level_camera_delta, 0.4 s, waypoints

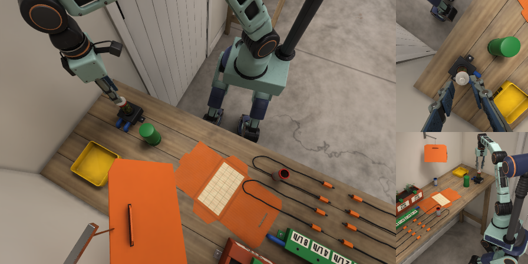R -284 503 322, 0 100 0, 43 0 -90, 36. Base. Camera 668, -3 94 34, 100 3 0

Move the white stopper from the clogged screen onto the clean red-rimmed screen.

R499527499500500500490 B500500500
